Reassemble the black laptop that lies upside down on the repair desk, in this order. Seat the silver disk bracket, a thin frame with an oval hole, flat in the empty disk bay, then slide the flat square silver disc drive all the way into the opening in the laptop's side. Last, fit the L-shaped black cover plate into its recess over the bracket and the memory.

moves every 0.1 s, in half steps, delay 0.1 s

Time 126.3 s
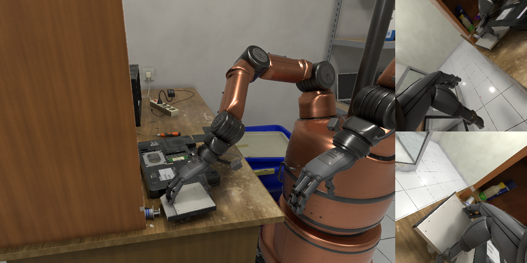C524 R494610391498600495406497466081t513483600i518594601m504595602r490594600e544533469 L557582358500600500594500533081t513510603i518411604m503411605r489410602e630480384

R499496504
hold
R499496502
R499498502
R499498504
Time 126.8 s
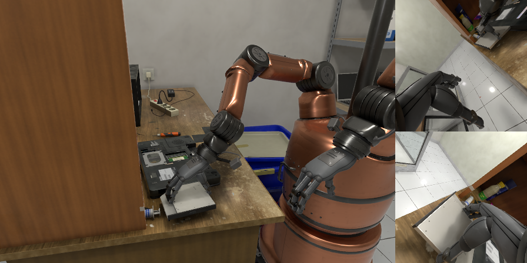C524 R494609392498600495406497466081t513483600i518594601m504595602r490594600e543532470 L557582358500600500594500533081t513510603i518411604m503411605r489410602e630480384

hold
Rt499513504i499491503
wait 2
R498496513502500499500
R493494525
R493496527502500501500
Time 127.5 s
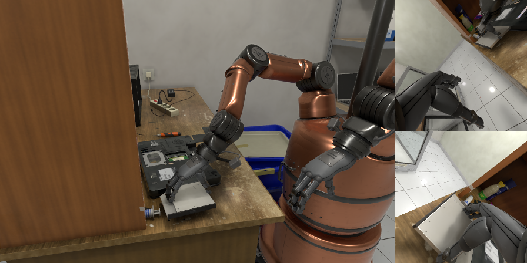C524 R493609393498600495406497466081t513483600i518594601m504595602r490594600e543532471 L557582358500600500594500533081t513510603i518411604m503411605r489410602e630480384

R494502523504502501500t500511502i500496501m499496501
R496504516504500501500t500508502i500497501m499493502
R496502516502500501500t500493499i501502501m499497502r500497501
Ri500501501m500502500
Rt499493499i500502500m500500501
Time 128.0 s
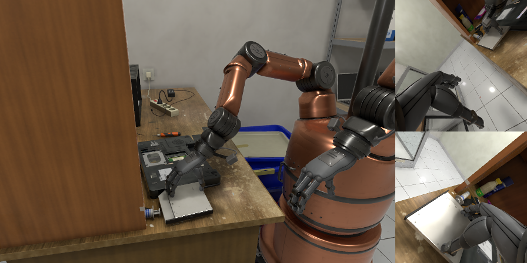C524 R492609399497600498406497466078t513497605i517586604m503589605r490591601e542530474 L558582358500600500594500533081t513510603i518411604m503411605r489410602e630480384

Rt500497499
R500498500t500493497i500510495m500507496r499509496
Rt501488493i500513492m500511493r500511495
Rm500512493r500510495
Rm500506496r500506496
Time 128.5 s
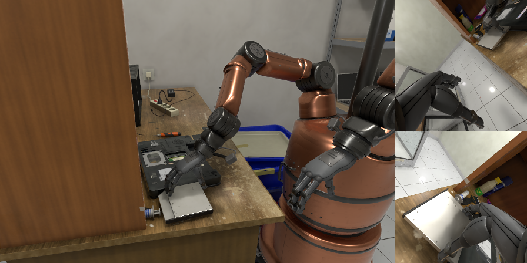C524 R491609400497600498406497467081t513484601i517595601m503596602r490596599e542530474 L557582358500600500594500533081t513510603i518411604m503411605r489410602e630480384

hold
Rt499499499
hold
hold
R501496502
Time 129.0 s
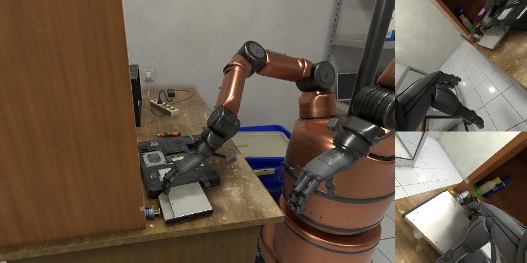C524 R491609400497600498406497467081t513478597i517601597m503602598r490602595e542530474 L557582358500600500594500533081t513510603i518411604m503411605r489410602e630480384

R501486502
R500470506
R496448516
R492440531500502500500t500504502i500497502m500496503r500496503
R486458560499504498500
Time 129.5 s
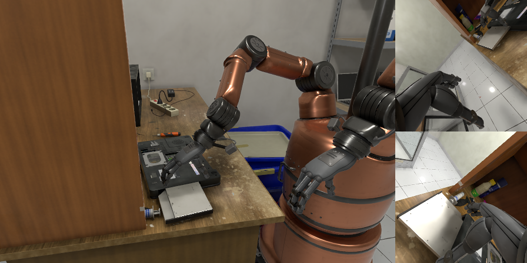C524 R491601402497600498406496467081t513478596i517601597m503602598r490602595e543525477 L557582358500600500594500533081t513510603i518411604m503411605r489410602e630480384

R479482585501506498500t500505503i500497503m500495504r500495503 L498500501
R474496597501506498500i500497502m500495503r500495503 L488502503502500501500
R476502597501506498500t500507504i500491505m500495503r500495503 L473506506507500502500
R476504597501506498500t500507504i500494503m500494503r500495503 L452514508511502503500
R475504595501506498500t500497499i500490505m500495503r500495503 L433520513514504504500
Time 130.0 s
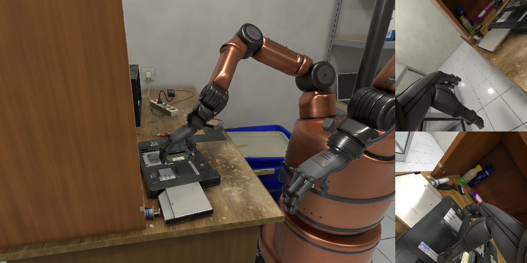C524 R485597426499600499404498472081t513485601i517593602m503594603r490594600e542517493 L553583359499600503595500532081t513510603i518411604m503411605r489410602e629482382

R476504597501506498500t500493496i500497502m500495502r500495502e501490562 L419522515517504508500
R476504598501506498500i500491503m500495501r500495501e504492563 L409524518521502507500
R476504597501508498500i500497501m500494500r500495500 L407526518521502507500
R476504597501508498500i500494501m500489500r500489500 L407526518521504508500
R476504597499506498500i500496500m500495500r500496500 L409526518521504508500
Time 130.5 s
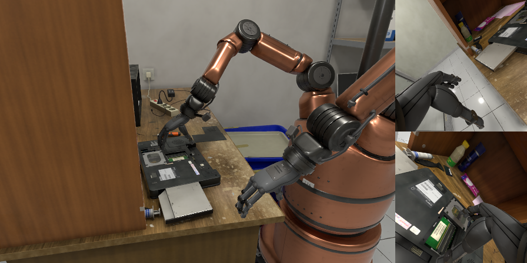C524 R478599452501600500402501478081t513479598i517585606m503586605r490586602e543513509 L530590364494598521596499529081t513510603i518411604m503411605r489410602e617495370

R478504596499506498500t500498498i500490500m500490500r500490500 L412532519519502507500
R476506597501506498500t500502500i500501500m500501500r500497500 L417546522514502504500
R479512585501506498500t500498499m500499500r500499500 L430556524511502503500
R487526556t500504503i500498499m500496500r500496500 L450562523507502504500
R494534529500502500500t500507505i500492500m500495500 L466560520
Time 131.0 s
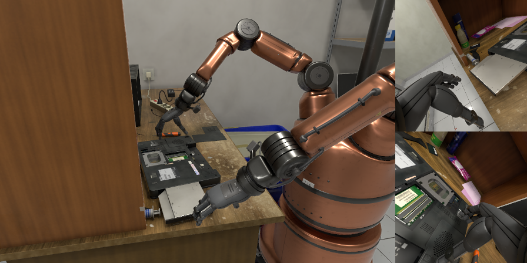C524 R472601477502600500401502483081t513478597i517582606m503579605r490578602e546512522 L508602370491593536596499527081t513510603i518411604m503411605r489410602e602515362

R497532511t500508505m500495500 L479544514
R499522502t500507503 L490526509
Rt500513504i500498500 L497510503
Rt500514503
Rt500510502
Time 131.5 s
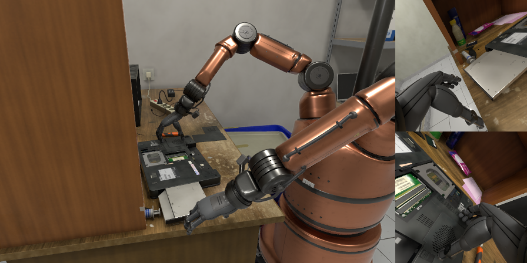C524 R471607479502600500401502484070t513491604i517574606m503574605r490573602e544516523 L504610373490593536596500527081t513510603i518411604m503411605r489410602e595524363

Rt500512500
R504504499t500503501m500498500
Rt500506501i500495500m500497500
Rt500509501i500492500m500496500
hold
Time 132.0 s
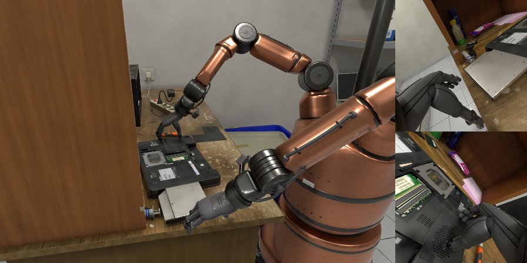C524 R471607479502600500401502484056t513503606i517573606m503572605r490573602e544516523 L504610373490593536596500527081t513510603i518411604m503411605r489410602e595524363

hold
R502508499t500505499 L497504503498500499500
R502512499t500505499 L493508506493500498500
R502514499 L487514512486500496500
Ri501500500m500501500 L484516517484500494500
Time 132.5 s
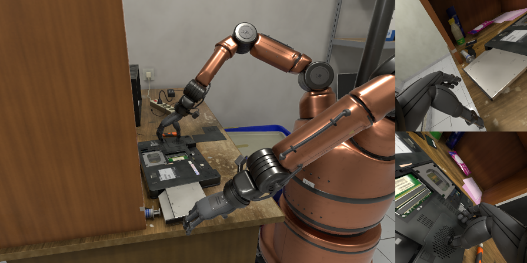C524 R471607479502600500401502484045t513511605i517568606m503569605r490573602e544516523 L503612374491594533596500527081t513510603i518411604m503411605r489410602e593523364

Rt500502499i501501500 L485512519487500498500
Rt500500499i501502500m500502500 L488506516
Rt500499500i500503500 L494502508498500499500
Rt500498500m500502500
Rt500497500i501504500m500502500 L498500501
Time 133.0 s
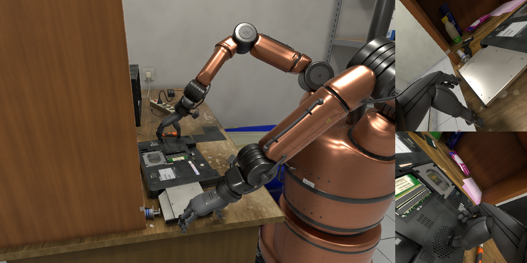C524 R471607479501600500401501484045t513511604i517567605m503570605r490573602e544516523 L500614377493597525596500526081t513510603i518411604m503411605r489410602e586520373

Rm500502500
Rt500496500
hold
Ri500504500 L499500502
L497500505
L496500507
L496498509
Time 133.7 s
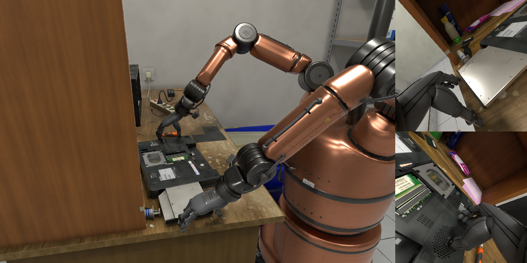C524 R471607479501600500401501484048t513509604i517568605m503571605r490573602e544516523 L500614378493597525596500526081t513510603i518411604m503411605r489410602e586520374

L499496511
Rt500498500 L499494511
L497494511502500499500
L497496511502500501500i502500500
L497496511502500501500
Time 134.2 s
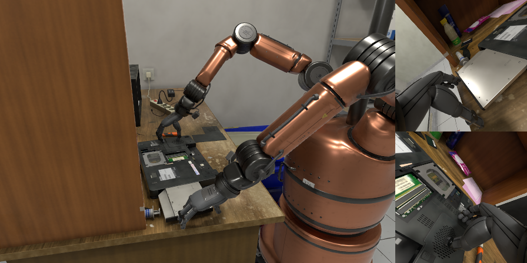C524 R471607479501600500401501484048t512509604i517568605m503571605r490573602e544516523 L500613380493596526596500527081t513510603i516411604m503411605r489410602e585519376

Rm500502501 L498496509504500501500i502500500
L498498509504500501500
L498500509504500501500i502499500
L497500511504502501500
L498500513504502501500
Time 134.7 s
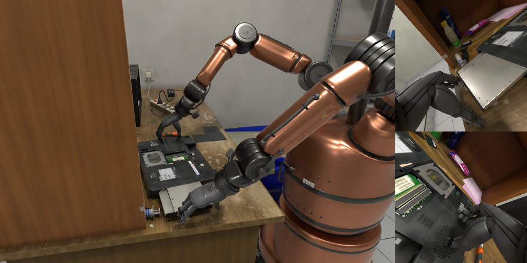C524 R471607479501600500401501484049t512508604i517569605m503571605r490573602e544516523 L499612382492595529596500527081t513510603i517410604m503411605r489410602e586519375

L496500514i503502501
L496498516502502501500
L495500518504502501500i504503501
L495500518i505504502
hold
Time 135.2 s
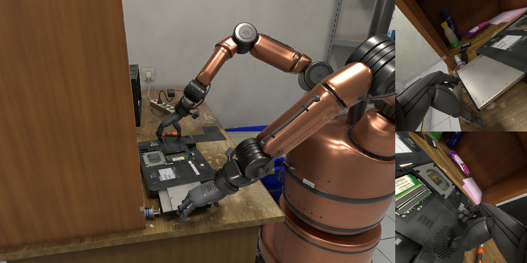C524 R471607479501600500401501484049t512508604i517569605m503571605r490573602e544516523 L499612384491594532596500528081t513510603i515408603m503411605r489410602e586519374

Li505505502
L498500509i506505502
Li506505502
hold
hold
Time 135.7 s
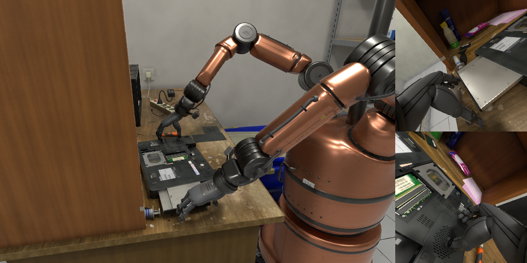C524 R471607479501600500401501484049t512508604i517569605m503571605r490573602e544516523 L498612385491594532596500528081t513510603i517410604m503411605r489410602e585519375

Li505505502
hold
R502514501 L499500511502504501500
R502520501 L499500513
R502524501 L501502516i505502501
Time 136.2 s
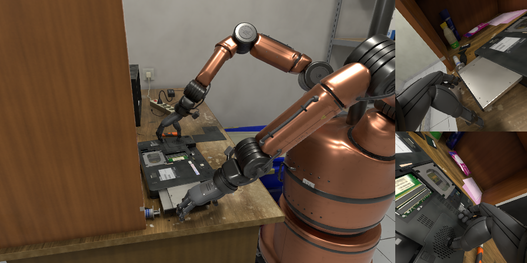C524 R471607479501600500401501484049t512508604i517569605m503571605r490573602e544516523 L498612386490594533596500528081t513510603i518412605m503411605r489410602e586520374

L500502521502502499500
L498502523
L493500527502502501500i504502500
L490500532
L489502534502504499500i503502501
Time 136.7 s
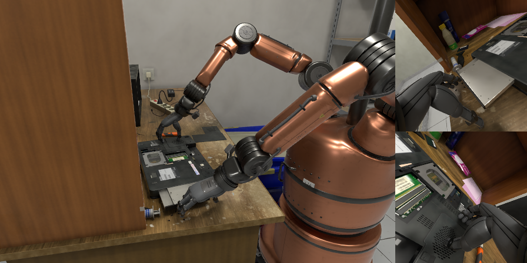C524 R471607478501600500401501484050t512508604i517569605m503570605r490573602e544516523 L499611389489593534596500528081t513511603i519412605m503411605r489410602e585519376

L490502532i503500500
L491502528502504499500
L494502523i503500500
hold
Li504499500
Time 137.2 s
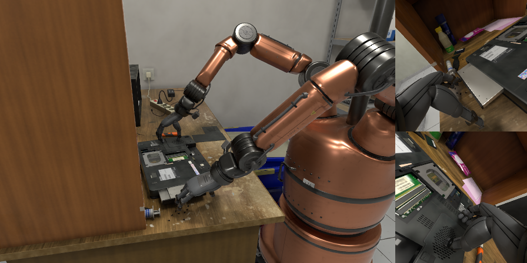C524 R471607478501600500401501484050t512508604i517569605m503570605r490573602e544516523 L497611395489593536596500528081t513511603i518412605m503411605r489410602e583519379

hold
Li504499500
L495502510
L491502519
L490502530
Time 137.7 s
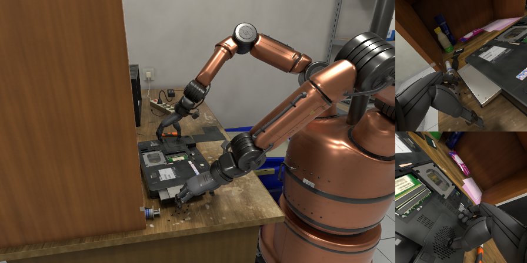C524 R471607478501600500401501484050t512508604i517569605m503570605r490573602e544516523 L496611396490593536596500528081t513511603i518410604m503411605r489410602e582519380

L486500537
L483502542
R504524501 L483502542500502500500
L484500538i504501501
L486500531
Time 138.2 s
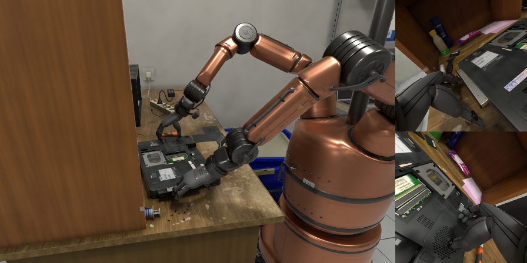C524 R471607478501600500401501484050t512508604i517569605m503570605r490573602e544516523 L494612404490593536596500528081t513511603i518410604m503411605r489410602e579518386

L490502524
L492502521
L493502521
L493502519
hold
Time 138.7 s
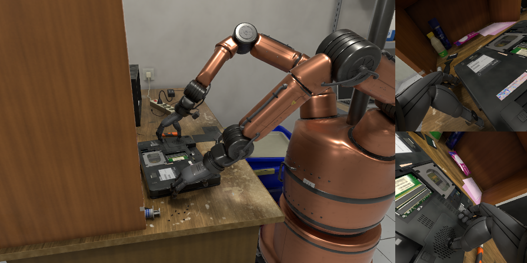C524 R471607478501600500401501484050t512508604i517569605m503571605r490573602e544516522 L492611407489593535596500529081t513511603i514411604m503411605r489410602e577517390

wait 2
Li509499500
Li510499500
hold
Li511499500
R502526501 L494504516
R502530501 L493504519i512499499
L492504521
L490504524i512501500
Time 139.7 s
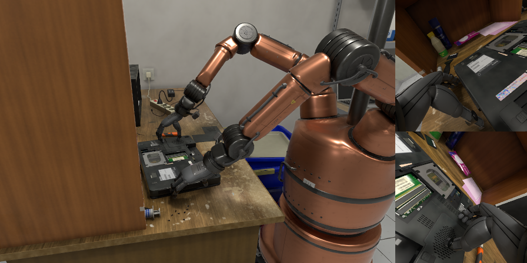C524 R471607478501600500401501484050t512508604i517569605m503571605r490573602e544516522 L492611408489593535595500530081t513511603i514411604m503410605r489410602e577517391

L491502526i512504502
L489502528i512506503
Li512508503
Li514507502
Li515507501
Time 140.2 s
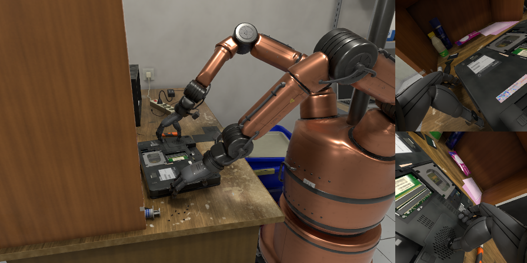C524 R471607478501600500401501484050t512508604i517569605m503571605r490573602e544516522 L492611408488593535595501531081t513511603i514413604m503410605r489410602e576517393

L493504527
Li514508502
R505524503 L496502522
R506512505e500504506 L502498514i514510503
R515490510503498497500t501498501i501503501e510488514 L514490498i514511502
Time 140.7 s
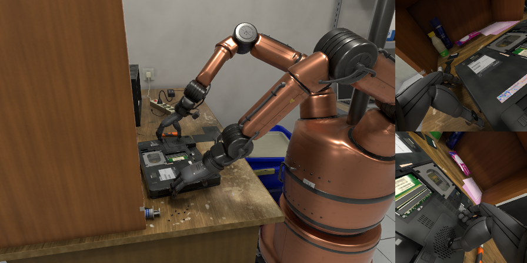C524 R471607478501600500401501484050t512508604i517570605m503572605r490573602e544516522 L492611407488593535595500531081t513511603i515413604m503410605r489410602e576516392

R529462523506494498500t501497501i501504501m500502501r500501500e528460517 L531478478498510499500i513513502
R550450536511486503500t500491500i500509500m500508500r500508500e542442523 L552468462494506500500i509511502
R573472550518478505500t500488500i500512500m500511500r500511500e546442530 L568466449491502498500i500499501
R585496554523474508500m500511500r500511500e547452534 L577466442488500495500i493490499
R588502558524472510500t500486497i500513497m500514498r500513498e549462538 L579466442488498495500i491487497
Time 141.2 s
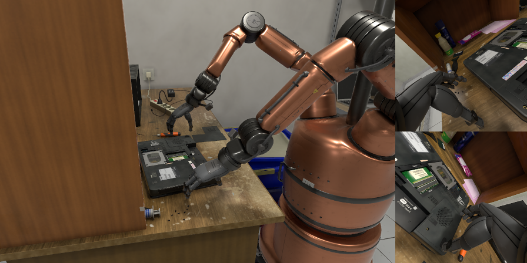C524 R484600488498599511404501472072t512497605i518582606m503582606r490582603e552506528 L504604398491595531596500528081t513511603i528423607m503410605r489410602e585508386

R588508560524474510500t500492497i500508497r500510498e546472543 L578466446488498495500
R587516562522474510500t500487494i500514492m500515493r500512495e543484548 L579466448486498496500i495495498
R577530559517478510500t500493497i500507496m500507497r500507496e531502549 L575468449486500496500
R563548546512486505500t501489494i500511494m500509494r500510493e510526549 L575468451486500496500
R544552529505492503500t499492495i500506496e495538541 L576468447488498495500
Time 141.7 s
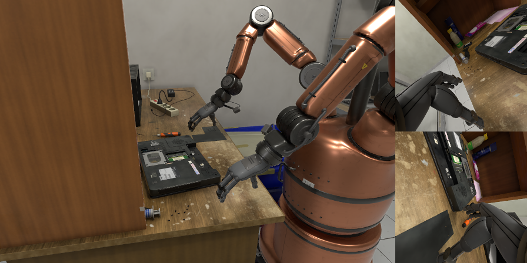C524 R506606505484595528413500451081t512483600i518597599m503599601r490597598e564500541 L525596383494598518596501529081t513511603i518415606m503410605r489410602e600494384

R526542517 L577468449488498495500
R513526509t500497497 L576468447488498493500
Ri500501499 L577466449486498494500
L573468450488498495500
L566472456489498497500
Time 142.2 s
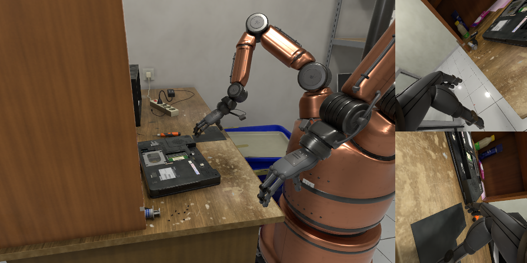C524 R511614508483594529414500449081t513475595i518603596m503603597r490603593e563507547 L547587368498600506595500531081t513511603i518415606m503410605r489410602e618483385

L552478464491498496500
L533486478
L517492487498500499500
hold
R500500500 L502498499
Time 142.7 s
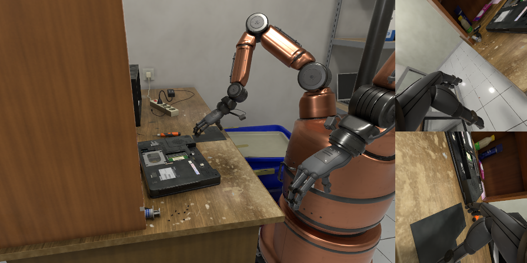C524 R511613508483594529414500449081t513475595i518603595m503603597r490604593e563507547 L557582361500600500595500532081t513511603i518415606m503410605r489410602e629480385

hold
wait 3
R500502500
hold
hold
hold
